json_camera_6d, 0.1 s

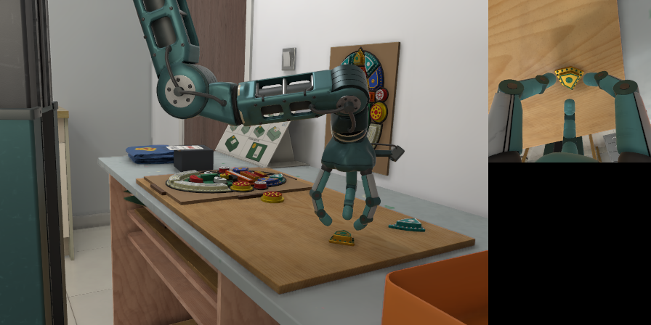R 185 101 804, -3 98 18, -39 16 -91, 47, tips 0 -32 152, 28 16 152, -27 16 153. Base. Camera 302, 3 -98 -18
{"arm": {"position": [0.185, 0.101, 0.804], "rotation": [0.922, 0.095, -0.375, -0.386, 0.156, -0.909], "gripper": 0.047, "thumb": [0.000, -0.032, 0.152], "index": [0.028, 0.016, 0.152], "middle": [-0.027, 0.016, 0.153]}, "base": [0.000, 0.000, 0.000]}

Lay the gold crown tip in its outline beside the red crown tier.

{"arm": {"position": [0.185, 0.104, 0.805], "rotation": [0.922, 0.094, -0.375, -0.386, 0.156, -0.909], "gripper": 0.047, "thumb": [0.000, -0.031, 0.152], "index": [0.027, 0.015, 0.153], "middle": [-0.028, 0.016, 0.153]}, "base": [0.000, 0.000, 0.000]}
